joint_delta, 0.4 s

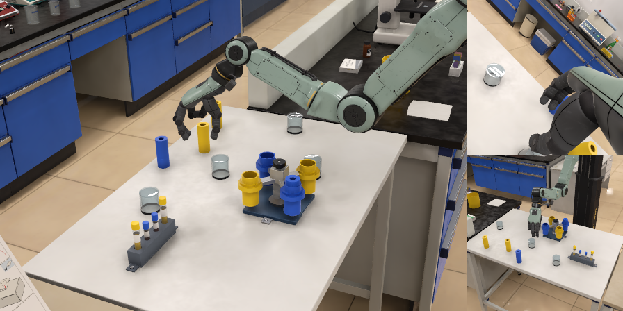R joints -19 30 84 11 -79 -16, 694 277 993, -2 0 -100, 80 60 -2, 58, tips 19 18 148, 31 95 150, 8 95 149, -13 48 80. Torso joints 741. Base. Camera -586 1250 1755, 68 -58 -46, -66 -75 -3

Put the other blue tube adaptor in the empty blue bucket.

R501607288463624543501t500500500i500500500m500501500r500500500 B500500500
